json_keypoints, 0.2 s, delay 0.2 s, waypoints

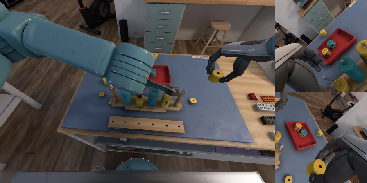R 422 -262 200, 0 0 -100, 91 42 0, 28, tips 16 24 124, 24 68 125, 7 68 124. L 410 -11 140, 0 0 -100, -100 8 0, 47, tips 15 -16 124, 24 -78 125, 6 -78 125. Base. Head 0 56. Camera 170 -1 473, 56 0 -83, 0 -100 0
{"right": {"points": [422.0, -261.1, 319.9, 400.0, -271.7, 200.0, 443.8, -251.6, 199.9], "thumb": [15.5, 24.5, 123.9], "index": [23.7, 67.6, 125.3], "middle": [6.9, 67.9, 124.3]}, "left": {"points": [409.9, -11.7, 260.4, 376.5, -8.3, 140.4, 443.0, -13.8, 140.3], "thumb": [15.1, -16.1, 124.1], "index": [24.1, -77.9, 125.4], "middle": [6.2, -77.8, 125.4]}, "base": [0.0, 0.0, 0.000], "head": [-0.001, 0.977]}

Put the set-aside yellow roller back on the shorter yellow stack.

{"right": {"points": [429.6, -218.1, 319.8, 413.5, -224.3, 199.9, 445.4, -213.0, 199.8], "thumb": [17.2, 43.1, 118.9], "index": [22.3, 57.6, 121.9], "middle": [6.6, 59.7, 121.7]}, "left": {"points": [410.6, 7.8, 298.2, 376.8, 11.4, 178.3, 443.5, 5.9, 178.1], "thumb": [15.3, -15.9, 124.1], "index": [24.1, -78.0, 125.3], "middle": [6.1, -77.1, 125.4]}, "head": [-0.017, 0.977]}
